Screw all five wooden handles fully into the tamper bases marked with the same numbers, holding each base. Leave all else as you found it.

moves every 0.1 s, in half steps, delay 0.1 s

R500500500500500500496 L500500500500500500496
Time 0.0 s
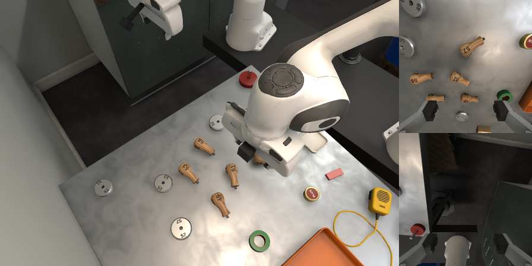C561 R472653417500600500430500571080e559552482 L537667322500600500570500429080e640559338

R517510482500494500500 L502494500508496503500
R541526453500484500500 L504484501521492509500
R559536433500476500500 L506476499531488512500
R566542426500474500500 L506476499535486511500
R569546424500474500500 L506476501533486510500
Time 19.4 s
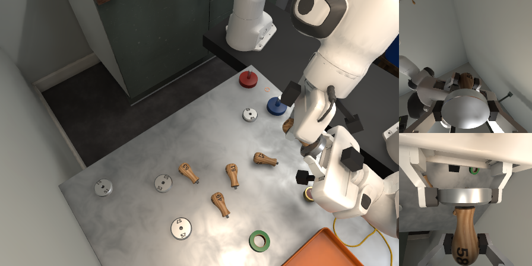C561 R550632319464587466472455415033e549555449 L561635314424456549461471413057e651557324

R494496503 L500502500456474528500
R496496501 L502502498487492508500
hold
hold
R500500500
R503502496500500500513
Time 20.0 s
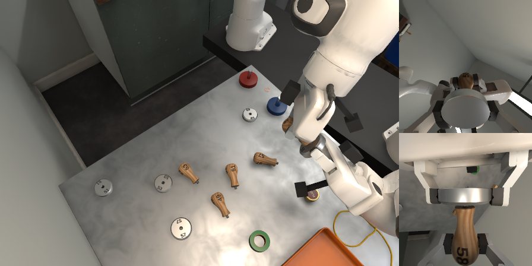C561 R550632319465587466472455415033e549554449 L561635315424456548483442420057e651557324

hold
L500500500
hold
hold
hold
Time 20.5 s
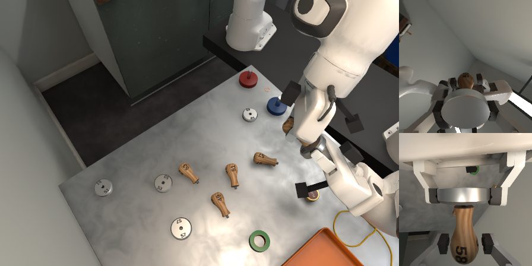C561 R550632319465587466472455415046e549555449 L561636314424456548483442420057e651557324

R502500500500500498500 L500498500504504497500
R504502501496494487500 L500498500535520478500
R504502501491486475500 L500498500566538458500
R502500500490482468500 L498498502579546450500
R504500499490482466500 L500498500579546450500
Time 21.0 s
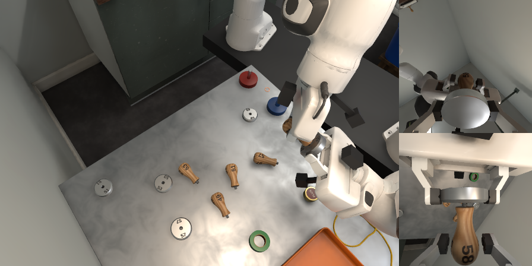C561 R551632319482589459472455415046e549554452 L561636314424456549451488414057e651557324

R504500499490484466500 L500498500579546450500
R502500500488484468500 L500498500582546448500
R502500500488484468500 L500500500582546448500
R502498500490484468500 L500500500579546450500
R504498499490484468500 L500500500579546450500
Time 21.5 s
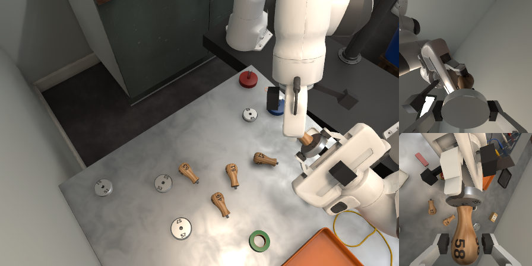C561 R552632319516585450472455415046e549553454 L561636314424456549438571467057e652557324

R504498499490484466500 L500498500580546448500
R506498501490484466500 L500498500582546448500
R504498501490484468500 L498498500581546450500
R504498501490482468500 L500498500579546450500
R502498500490482466500 L500498500579546450500
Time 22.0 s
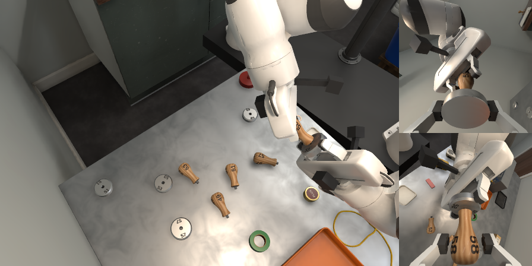C561 R553632319548570447472455415046e547554452 L561636314424456549486583553057e652557324

R504498503490484466500 L500498500579546450500
R502496500490484466500 L500500500582546448500
R502494500490482466500 L500500500582546448500
R500496502488482472500 L500500502579546450500
R500500502477478493500 L500498500579546450500
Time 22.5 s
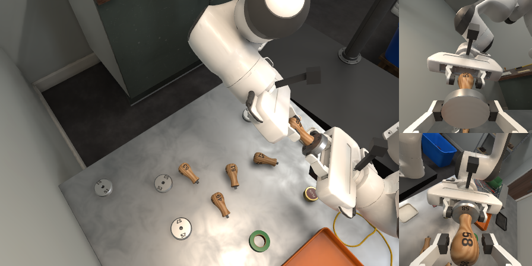C561 R553631319573547450473454416046e542555448 L561636314424457549548513587057e652557324

R500500502466476514500 L500498500581546450500
R500500500461476523500 L500498500581546450500
R500500500460476525500 L500500502581546450500
R500502500460476525500 L500498500580546448500
R500500502460478525500 L500498500579546450500
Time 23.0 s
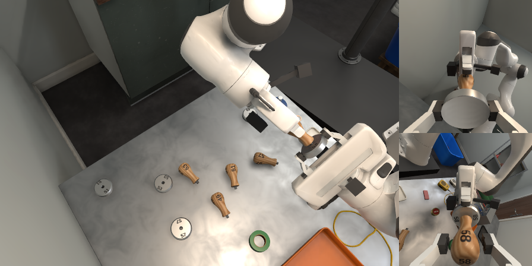C561 R554631319576544452503423436046e541556447 L561636314424456549562429534057e652557323

R500500502463480523500 L500498500575542453500
R502500500467480522481 L500500500568538457500
R500500500478486513500 L500498500544526472500
R500500500491494505500 L498498500520512489500
R500500500498500502500 L498500500506502497500
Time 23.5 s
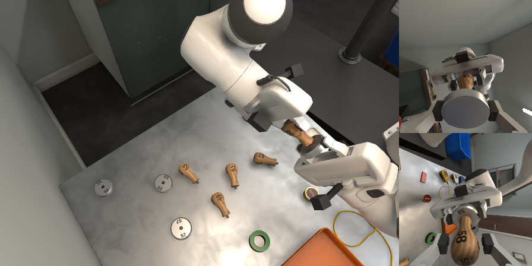C561 R553631319576544452525412459045e541556447 L561635314424456549537410476057e652557323

R500500500504504497500 L500500500496496503500
R500500500535520478500 L500498502465480522500
R500500498568538459500 L500500500434462542500
R500500500581546450500 L500500500421454550500
R500502500582546448490 L500498500419454550500
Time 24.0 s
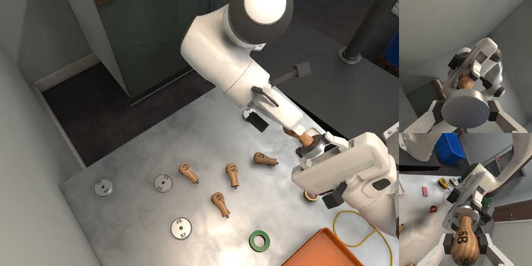C561 R554631319576544452489436424033e541556447 L561636314424456548560423524057e652557323

R500502502581546450500 L500496500419454550500
R500502500583546451500 L500496500418454552500
R500502500581546450500 L500498500418454552500
R500502500581546450500 L500500500418454552500
R502500500581546450500 L500500500420454552500
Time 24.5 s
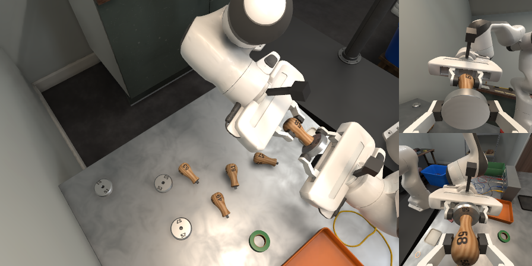C561 R554631319576544452439523424033e541556447 L561636314425456549553503585057e652557323

R500500500581548450500 L498500498421452550500
R500500500581548450500 L498498498421452550500
R502500500581548450500 L500498498421452550500
R502500500581548450500 L500498498421450550500
R502500502579546450500 L500498500420452552500
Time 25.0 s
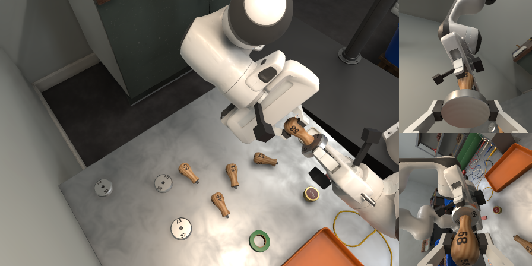C561 R554631319576544452450587500033e541556447 L561636314424456549493579561057e652557324

R500500502579546450500 L498498500421452550500
R500500498582546448500 L498502500421452550500
R502498500583546451500 L500500502419454550500
R500498498583544451500 L498502500417454547500
R502496500581544450500 L500502500417452547500
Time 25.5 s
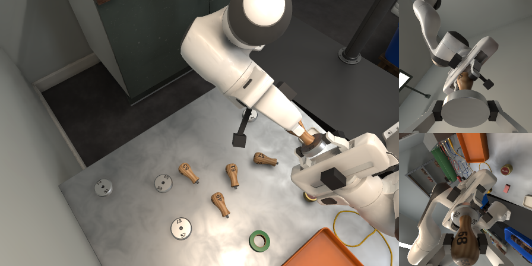C561 R553632319576544451505570571033e541556447 L561635314425454548442580486057e651557323

R502496500581546450500 L498502500417452545500
R504496501581546450500 L498502500419452548500
R504496499579546450500 L500502500419452548500
R504498499575544452500 L500502500423454546500
R502498500566538456512 L500500500432460541500
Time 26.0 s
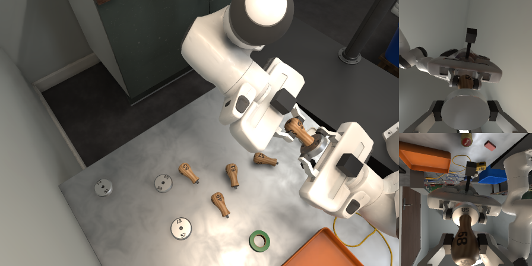C561 R554631319575544451562480576033e542556447 L561635314424456548447500415057e652557324

R500498502544522472500 L498500500456476526500
R500498500520508487500 L500500500478492513500
R502498500507502495500
hold
L498498500500500500500
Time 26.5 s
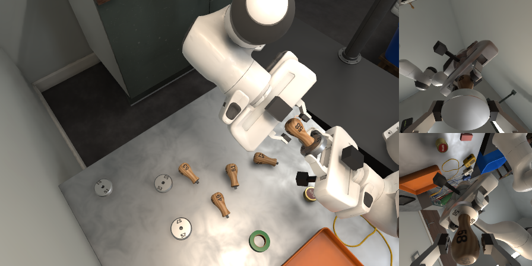C561 R554631319575544451565456561045e542556447 L561636314424456549459474413057e652557324

hold
hold
hold
R500500500465480522500 L500500500535520478500
R500500500430460543500 L500500500570540457500
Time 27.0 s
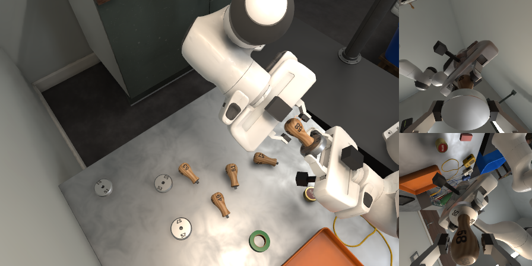C561 R554631319576544452564467570045e542556447 L561636314424456549452487413057e652557324

R500500500418452552500 L500498500582546448500
R500500500418452552500 L500498500582546448500
R500500500416454551500 L500498500581546450500
R498502500419454550500 L500500500579546450500
R500500502419454550500 L500498500579546450500
